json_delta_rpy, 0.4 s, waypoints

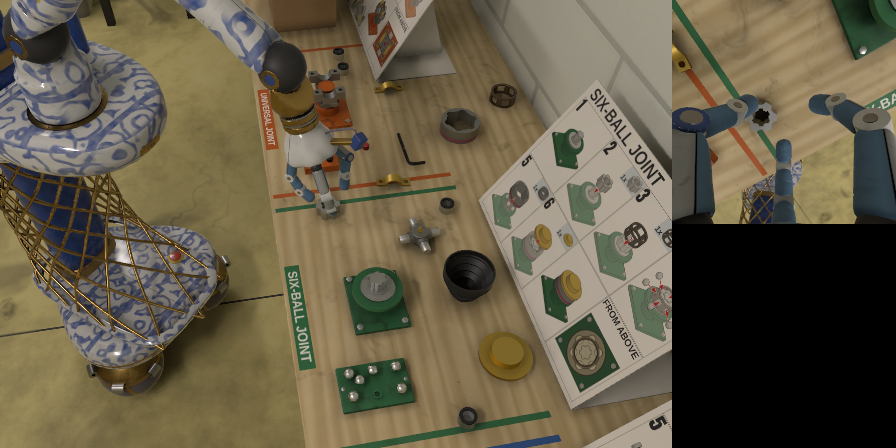R 660 30 80, 30 0 -95, -32 -94 -10, 56, tips 0 -36 147, 31 18 147, -31 18 147. Base. Camera 1028 -592 867, -32 56 -77, 87 49 0

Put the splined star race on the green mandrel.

{"arm": {"position": {"x": -24.2, "y": 22.0, "z": -6.9}, "rotation": {"roll": -0.2, "pitch": 3.8, "yaw": -0.8}, "grip": 0.40, "thumb": {"thumb_x": 0.0, "thumb_y": 0.1, "thumb_z": 0.0}, "index": {"index_x": 0.3, "index_y": 0.1, "index_z": 0.1}, "middle": {"middle_x": -0.3, "middle_y": 0.1, "middle_z": 0.1}}}
